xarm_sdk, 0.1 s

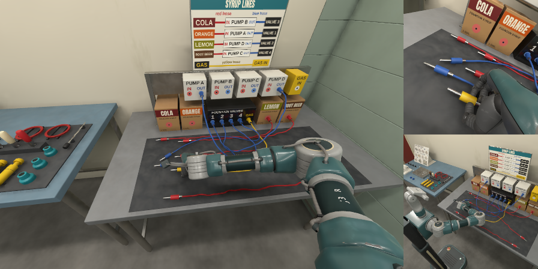R 536 35 6, 6 26 -96, 100 -1 6, 3, tips 18 33 105, 18 59 107, 6 44 69, -10 40 62, -21 39 56. Base. Head -6 41. Camera 136 -10 567, 75 -8 -66, -10 -99 0
arm.set_servo_cartesian([536.3, 35.1, 6.0, 176.5, -15.2, 90.4])
arm.set_gripper_position(27)
arm.move_thumb(17.9, 33.4, 105.5)
arm.move_index(18.3, 59.1, 107.2)
arm.move_middle(6.4, 43.8, 69.4)
arm.move_ring(-9.7, 40.0, 61.7)
arm.move_little(-20.7, 39.3, 55.9)
base.move(0.0, 0.0, 0.0)
head.move(-5.9, 41.0)

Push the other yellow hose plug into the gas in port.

arm.set_servo_cartesian([531.2, 37.8, 40.1, 176.5, -15.1, 90.4])
arm.set_gripper_position(0)
arm.move_thumb(20.2, 55.1, 93.3)
arm.move_index(23.4, 36.9, 93.0)
arm.move_middle(6.4, 43.8, 66.5)
arm.move_ring(-9.7, 40.0, 58.7)
arm.move_little(-20.7, 39.3, 54.0)
head.move(-5.9, 41.1)
